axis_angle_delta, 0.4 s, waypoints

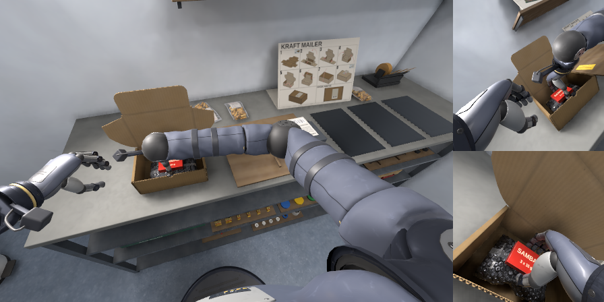R 548 74 874, 0 0 -100, 100 -4 0, 62, tips 15 8 124, 21 84 125, 4 84 125, -13 85 121, -27 86 109. L 450 224 1001, 33 -30 -89, -86 31 -42, 29, tips 15 -24 124, 21 -68 126, 4 -69 125, -12 -70 122, -28 -72 109. Base. Head -16 50. Camera 124 -20 1396, 62 -17 -77, -27 -96 0

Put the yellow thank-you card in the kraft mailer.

right position: -0.2 -0.5 2.1; rotation: 0.06 0.21 -0.97 0.8; gripper: 6.3; thumb: 0.0 -0.1 0.0; index: 0.0 0.1 0.0; middle: 0.0 0.1 0.0; ring: 0.0 0.1 0.0; little: 0.0 0.2 0.0
left position: 0.0 0.0 0.0; rotation: -0.11 0.27 -0.96 0.3; gripper: 2.8; thumb: 0.1 -0.1 0.1; index: 0.1 0.0 0.0; ring: 0.0 -0.1 0.0; little: 0.0 -0.1 0.0
base: 0.0 0.0 0.0
head: 0.1 0.0
